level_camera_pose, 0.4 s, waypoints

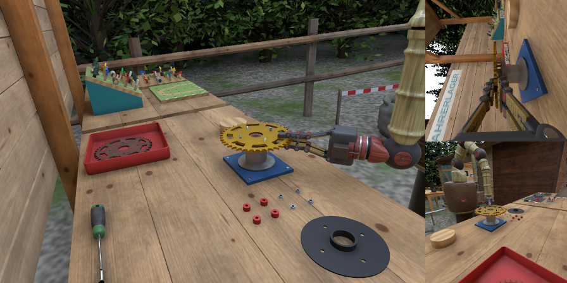R 176 334 722, -91 -2 41, -2 100 1, 6. Base. Camera 435, -3 41 91, 100 8 0
R544584430409498541498600501006 B500500500

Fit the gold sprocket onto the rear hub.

R544587430409497541497600502000
